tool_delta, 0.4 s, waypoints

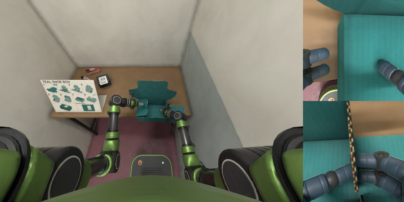R 129 828 452, 0 73 69, 100 0 0, 0, tips 0 -5 126, 12 9 131, -12 10 132. L -112 753 443, 26 89 38, 97 -23 -12, 61, tips 0 40 138, 12 -38 139, -12 -38 139. Base. Head 0 57. Camera 857, 0 84 54, 100 0 0

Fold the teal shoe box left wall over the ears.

R494500503500501500500t500506496i500491494m500496499 L501509524501500489503t500503501i500500500m500500500 B500500500
